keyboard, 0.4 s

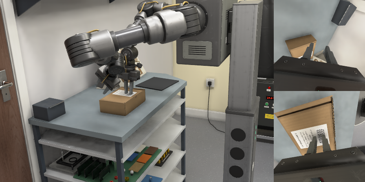R -73 547 1616, -8 100 -2, 89 6 -46, 18. L -191 462 1438, -41 70 59, -66 -67 34, 39. Base. Camera 628, -2 32 95, 100 5 0

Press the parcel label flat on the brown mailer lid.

L> a1 f1 w1
